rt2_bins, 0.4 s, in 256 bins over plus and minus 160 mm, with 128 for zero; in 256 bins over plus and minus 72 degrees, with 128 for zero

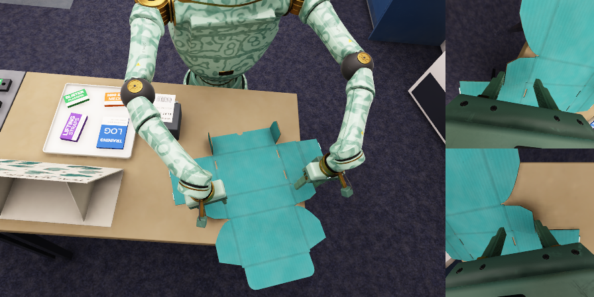R 680 -152 806, 0 25 -97, 3 -97 -25, 61. L 672 158 805, 1 -25 -97, 2 -97 25, 61. Base. Camera 970 -242 1745, -44 15 -88, 20 98 6

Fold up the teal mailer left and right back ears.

0 128 137 152 156 129 128 116 128 118 152 100 127 128 115 128 128 128
